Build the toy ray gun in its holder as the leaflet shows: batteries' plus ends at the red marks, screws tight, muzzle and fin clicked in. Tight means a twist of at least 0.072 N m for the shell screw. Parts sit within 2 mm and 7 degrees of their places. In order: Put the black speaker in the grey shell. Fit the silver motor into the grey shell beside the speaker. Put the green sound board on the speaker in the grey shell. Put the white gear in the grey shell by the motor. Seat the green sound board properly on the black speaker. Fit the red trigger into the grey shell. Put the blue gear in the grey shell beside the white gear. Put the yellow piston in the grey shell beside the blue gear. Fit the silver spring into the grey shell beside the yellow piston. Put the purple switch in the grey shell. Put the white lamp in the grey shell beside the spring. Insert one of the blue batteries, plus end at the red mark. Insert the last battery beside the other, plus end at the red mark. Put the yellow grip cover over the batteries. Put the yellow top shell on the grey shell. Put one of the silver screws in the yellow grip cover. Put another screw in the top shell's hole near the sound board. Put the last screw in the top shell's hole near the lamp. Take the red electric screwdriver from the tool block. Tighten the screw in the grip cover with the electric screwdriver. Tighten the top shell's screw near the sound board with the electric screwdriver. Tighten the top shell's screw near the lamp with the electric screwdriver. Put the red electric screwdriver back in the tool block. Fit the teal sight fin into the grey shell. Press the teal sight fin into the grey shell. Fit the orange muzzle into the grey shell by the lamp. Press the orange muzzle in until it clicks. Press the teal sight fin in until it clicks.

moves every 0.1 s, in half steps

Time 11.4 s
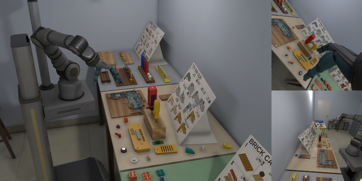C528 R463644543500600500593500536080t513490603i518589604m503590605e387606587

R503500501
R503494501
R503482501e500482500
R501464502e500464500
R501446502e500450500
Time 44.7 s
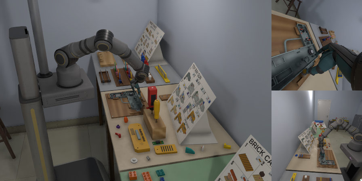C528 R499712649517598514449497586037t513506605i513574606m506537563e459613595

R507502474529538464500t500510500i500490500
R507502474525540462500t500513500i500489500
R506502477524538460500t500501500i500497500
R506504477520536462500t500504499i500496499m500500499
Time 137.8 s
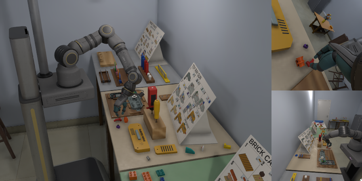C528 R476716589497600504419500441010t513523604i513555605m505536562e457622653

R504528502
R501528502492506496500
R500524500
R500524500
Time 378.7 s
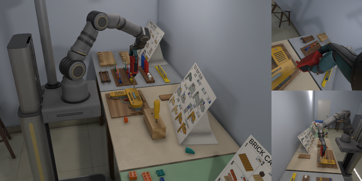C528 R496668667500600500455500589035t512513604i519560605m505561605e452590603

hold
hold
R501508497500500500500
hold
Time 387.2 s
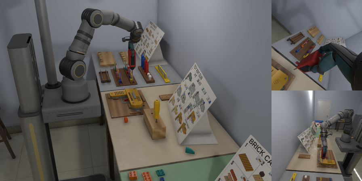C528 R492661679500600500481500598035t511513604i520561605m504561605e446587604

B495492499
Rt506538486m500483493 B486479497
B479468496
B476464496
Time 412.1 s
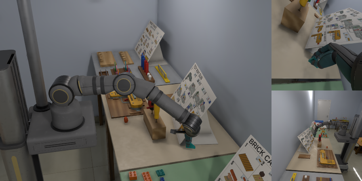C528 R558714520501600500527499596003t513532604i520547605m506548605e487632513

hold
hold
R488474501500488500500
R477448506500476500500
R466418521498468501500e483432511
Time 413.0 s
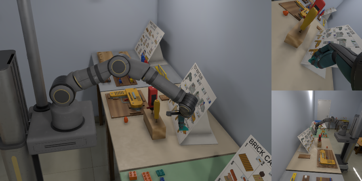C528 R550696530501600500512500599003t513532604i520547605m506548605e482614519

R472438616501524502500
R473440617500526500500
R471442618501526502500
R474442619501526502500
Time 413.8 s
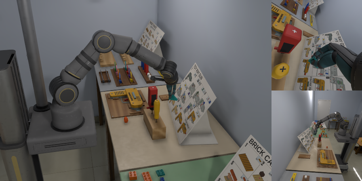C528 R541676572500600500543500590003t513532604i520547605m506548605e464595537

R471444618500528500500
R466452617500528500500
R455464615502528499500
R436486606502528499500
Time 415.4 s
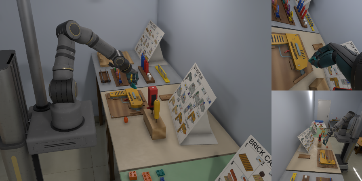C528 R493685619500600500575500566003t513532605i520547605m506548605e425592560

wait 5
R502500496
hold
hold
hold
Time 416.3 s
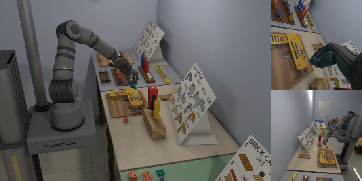C528 R493685619500600500575500566003t513532605i520547605m506548605e425592561

R517492510504500492500
R530488523507502486500
R541484532510502479500
R542482534510502476500
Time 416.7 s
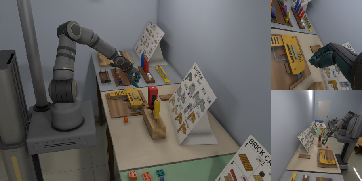C528 R497683622506600503576493565003t513532605i520547605m506548605e426593562

R543478536510504476500
R545478535512504475500
R543476536512504475500
R543476536513504477500
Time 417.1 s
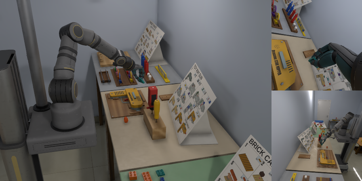C528 R504680628521597508575479563003t513532605i520547605m506548605e427595564

R543474536513504477500
R542472537515504476500
R541472535516504474500
R540474531515506476500
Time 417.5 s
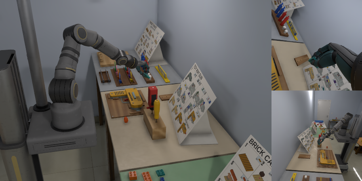C528 R512676635534593515572464559003t513532605i520547605m506548605e431597566

R536488521513514487500
R532508512509520499500e489540534
R521528505506526513500e490542536
R512542504506526523500e512532521
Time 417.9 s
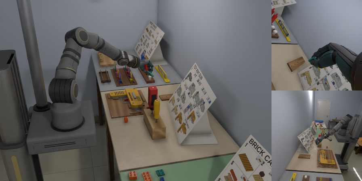C528 R517676638539591516577458549003t513531605i520547605m506548605e431603570

R501550504504524531500e543516503
R492554506505520535500
R482554510504516538500
R477552516507512539500
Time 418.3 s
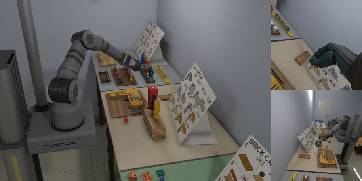C528 R517684639526595515587470539003t513531605i520547605m506548605e439605570

R474546522510510539500
R476544528511508538500
R478542532511506538500
R482544534511506538500
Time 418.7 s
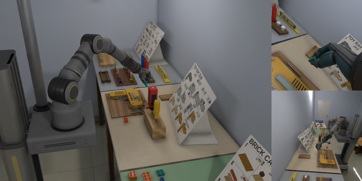C528 R511693644503598519594491532003t513531605i520547605m506548605e449609568

R485540534511506538500
R486536536514504539500
R486528536517504539500
R486522536519502538500
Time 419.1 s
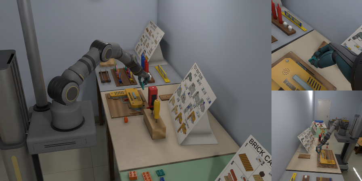C528 R508700650482595526595510529003t513531605i520547605m506548605e459617566

R489522529518500531500
R492524520515500522500
R497518509509500513500
R498510504
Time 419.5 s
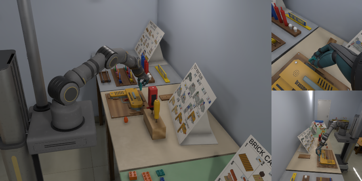C528 R506704655469589534593521530003t513531605i520547605m506548605e464624565

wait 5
R499498498
hold
hold
hold
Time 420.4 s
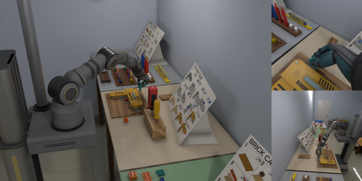C528 R505704655468588534593522530003t513531605i520547605m506548605e465625565

R501518497
R499538496501502502500
R499548496
R499546496
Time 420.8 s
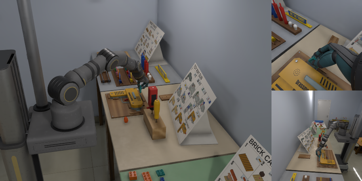C528 R505709655467588535593523530003t513531605i520547605m506548605e465627566

R501538497
R501530497t501513495
R501518497
R504508495
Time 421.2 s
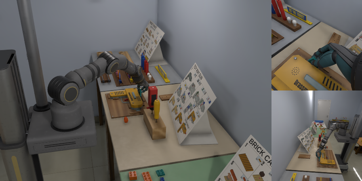C528 R505715655467588535593523529003t513532605i520547605m506548605e465631566

R507502496
hold
R501500497502502496500
R498500497503504491500
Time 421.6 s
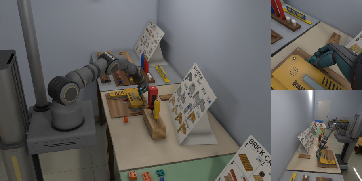C528 R506715654467588535593523529003t513532604i520547605m506548605e465631566

hold
R498498497
hold
hold
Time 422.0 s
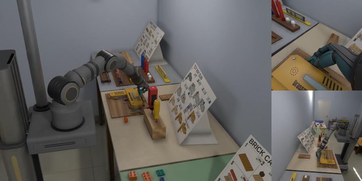C528 R505715654472589537594519528003t513532604i521547606m506548605e463629568

hold
hold
Rt501510497i498494498m500496499
Rt500503499i499498499m500499499
Rt500499500i500501500m500501500
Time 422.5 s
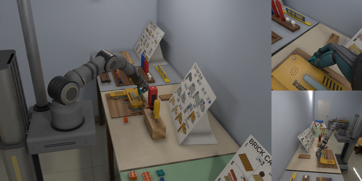C528 R505715654472589537594519528004t513531605i520548606m506548605e463629568

Rt500499500
Rt500498500i500502500m500502500
R500500500t500498500i500502500m500502500
Rt500494500i500506500m500505500
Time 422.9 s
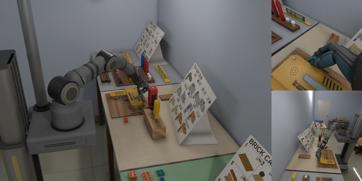C528 R505715654472589537594518528007t513530605i520550606m506550605e463629568

Rt500493500
Rt499493500i500503500
Rt499493500
R499496498t499492501i500501500m500501500
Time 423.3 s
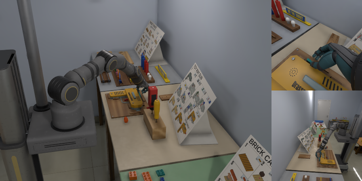C528 R506715654472589537594518528015t513526603i520554606m506554605e463629568

R500488500498500497500t499492501
R502478503494496492500t499496501
R503478505489492483500t500502500
R504484507485488474500
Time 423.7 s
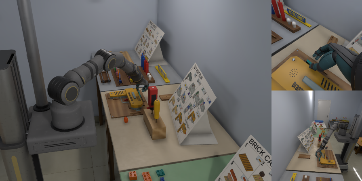C528 R506713655476591532594514530021t512521605i520555606m506555605e462628568

R503492508483486471500
R504496509480484467500
R504496509479484469500t500501500
R504498509480484470500
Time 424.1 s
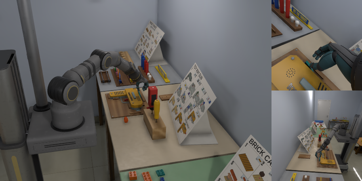C528 R507712656491598520593501538019t513523604i520555606m506555605e456629572

R503496508487490477500
hold
hold
hold
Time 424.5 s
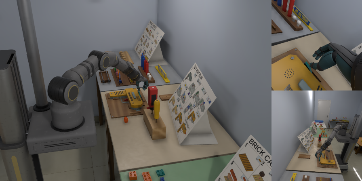C528 R507712657497599516591496541019t513523605i520555606m506555605e453631574

hold
R501504497
R501508497
R501512497
R502512499
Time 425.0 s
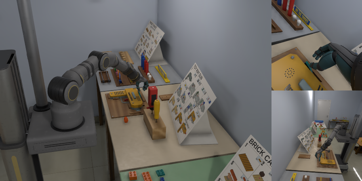C528 R507713657497599516591496541019t513523605i520555606m506555605e453632575

R502512499
R501512497
R501510497
R501514497498500501500
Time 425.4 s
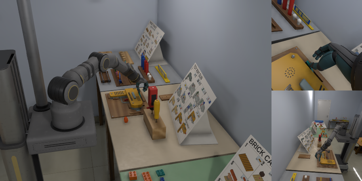C528 R507715657498599516591496541019t513524604i520555606m506555605e453633575

R501516497
R501520497
hold
Rt498498501
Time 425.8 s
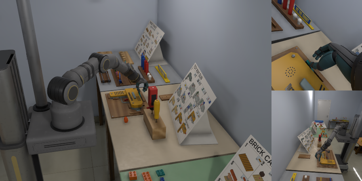C528 R507715657497599516591496541018t514525604i520555606m506555605e454634575

hold
Rt497498501
Rt497497501
hold
R501510497t496497501
R501492497
R501476494t496496501
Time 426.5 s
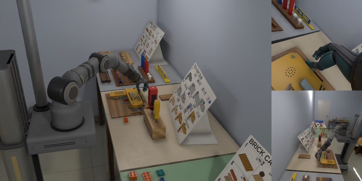C528 R507715657497599515591497541017t513525605i520555606m506555605e454634575

R502460489499502498500
R503458472497504499500t500499500
R504470445493510500500t502501499e497438488
R503486423489514498500t502502499e490436485
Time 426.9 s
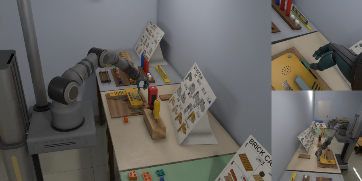C528 R508710653497599514592497539020t511522605i520555606m506555605e453626573

R504494410487516499500e485438486
R505498407484516498500
R505498407484518498500
R504500410486518500500
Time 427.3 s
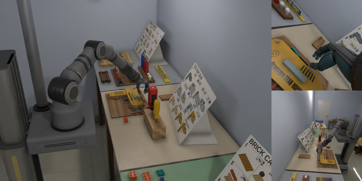C528 R508709638499600506595499530019t512524604i520555606m506555605e450616571

R505500417487516499500
R504500435490512500500
hold
R500498483
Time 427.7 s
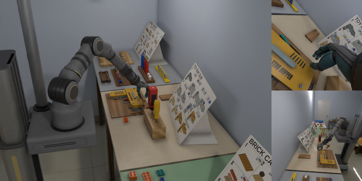C528 R509709626500600501597500523019t512524604i520555606m506555605e448611570

hold
hold
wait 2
Rt500496501i499505501m499497498
Rt500486502i498516502m498487488
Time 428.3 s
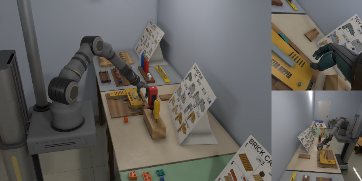C528 R509709626500600500597500523019t512523604i520556606m506554605e448611570

Rt500475501i495526500m499482473
Rt501471498i496528497m500485463
Rt500478497i495519496m501493473
Rt500487497i496510497m501500484
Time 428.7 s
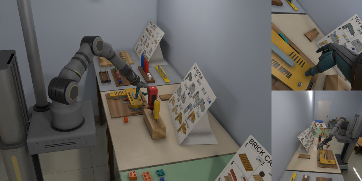C528 R509709626500600500597500523053t513495605i516586605m505536569e448611570

Rm500501494
Rm500501496
hold
hold
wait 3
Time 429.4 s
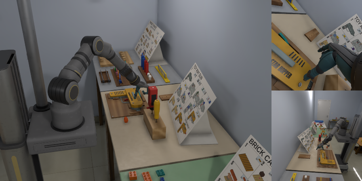C528 R509709626500600500597500523061t512489603i513589604m505537562e448611570

R487492473500502500500t500511502i500489502
R469484446500504500500t500516502i500484502
R450476415500506500500t500516501i500484501
R438476397500508500500t500511500i500488500
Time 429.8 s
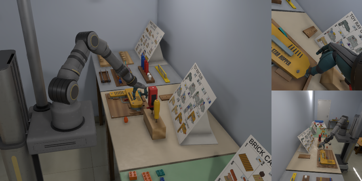C528 R503707617500600500598500521038t512505605i513573605m505537562e443605568

R431486387500510500500t500509500i500489500
R429500384498512501500t500503500i500493500
R429520384498512501500t500506500
R433536386498512501500t500500499i500498500
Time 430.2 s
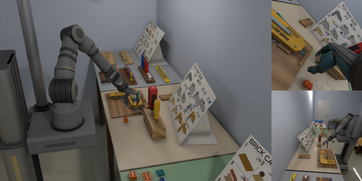C528 R491708598500600500599500515027t512511605i513565605m505537562e427598567

R441538398498510501500t500503500i500497500
R454528418t500504500e369572528
R473516446500504500500e409554515
Rt500502500i500497500e454532507
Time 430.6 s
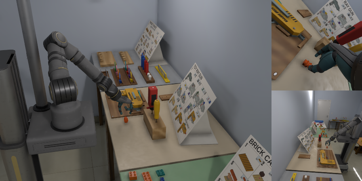C528 R484712586500600500599500511022t512515605i513563605m505537562e406608572

R498502489500502500500t501506499i501492499m500500499
Rt500502500i500498500m500499500
Ri500502500m500500501
Ri499504500m500500501
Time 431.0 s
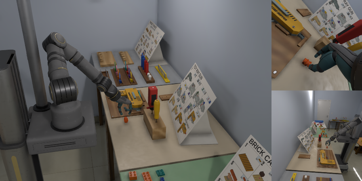C528 R483712585500600500599500510019t513517605i513560605m505536562e404609572

hold
hold
R503500498
hold
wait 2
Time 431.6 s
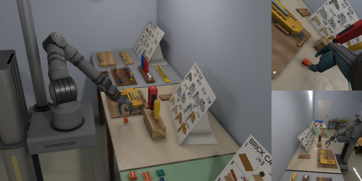C528 R484713585500600500599500510020t513517605i513562605m505537563e404609572

R501522504500498500500
R501542509
R501552509
R501546504502498499500
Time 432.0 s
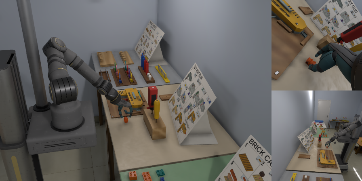C528 R484719587500600499599500511020t513517605i513562605m505537563e403616575

R501530502
hold
R502504499500500500500
Rt500504500i500498500
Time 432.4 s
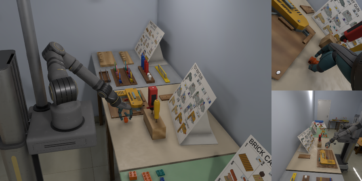C528 R484722587500600500599500512020t513517605i513562605m505537563e400622577

Rt500506500i500496500
Rt500506500i500496500
Rt500505500i500496500
Rt500505500i500496500
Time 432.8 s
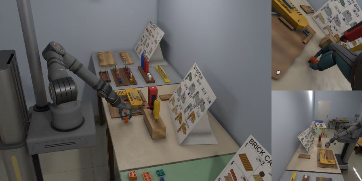C528 R484722587500600500599500512011t513523605i513558605m505537563e401622577

Rt500504500i500496500
Rt500505500i500495500
Rt500503499i500497499
Rt501508497i501492498m500500498
Rt501513495i502488496m500500497
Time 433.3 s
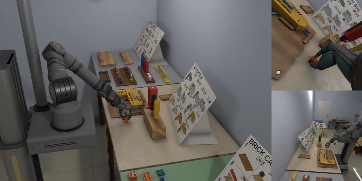C528 R484722587500600500599500512008t513525605i513556605m505537562e401622577

R502496499i502488496
R502476499t501513496i502487496m500500497e502476492
R502454499m500500497
R503430501
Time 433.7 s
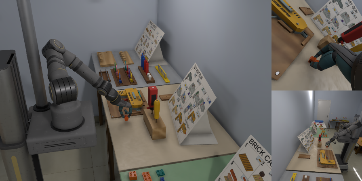C528 R484717587500600500599500512007t513526604i513555605m505537558e401618575

R508422509502500503500m500500497
R528438531505496511500
R551462557510494518500e677398441
R570478578515492522500m500500498
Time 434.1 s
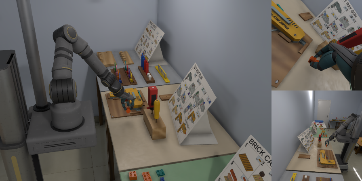C528 R488709593494600502599506514007t513526604i513555605m505537556e419599567

R578484590516492523500
R576488588517492522500
R571490580516492520500m500501498
R555492564513494520500
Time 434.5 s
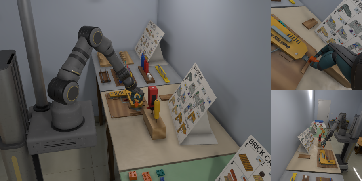C528 R498707606483598509597515518007t513526604i513555605m505537554e448596557

R533496538509496513500
hold
hold
hold
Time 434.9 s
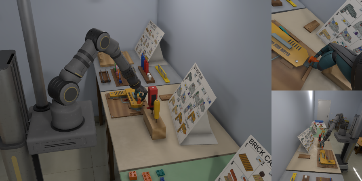C528 R502706611478597512596520521007t513526604i513555605m505538553e457599554

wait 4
R499500498
hold
hold
hold
R501518497
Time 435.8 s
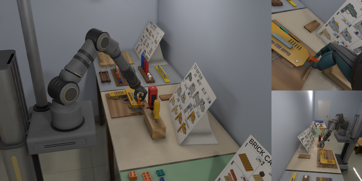C528 R502707611477597512596520521007t513526604i513555605m505538553e457599554

R501536497499498498500
R501546497
R501544497498498497500
R501536497
